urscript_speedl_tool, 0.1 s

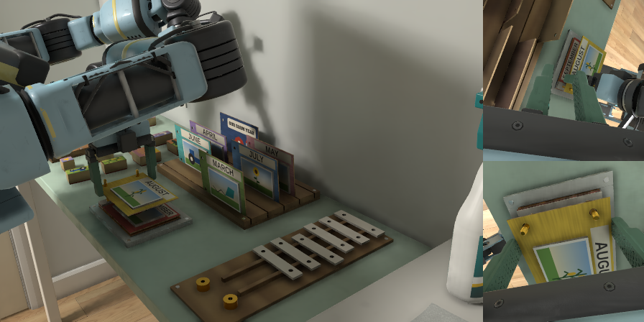R -251 435 937, 0 100 0, 81 0 59, 103. L -124 286 1056, 7 77 -64, -62 -47 -63, 24. Base. Camera 1278, -2 39 92, 100 5 0

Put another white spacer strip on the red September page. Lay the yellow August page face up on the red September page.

speedl(in_tool([0.000, 0.000, 0.083, 0.00, 0.00, 0.00]), a=5) # right
rq_move(29) # right
speedl(in_tool([0.000, 0.000, 0.000, 0.00, 0.00, 0.00]), a=5) # left
rq_move(200) # left
set_base([0.000, 0.000, 0.00])
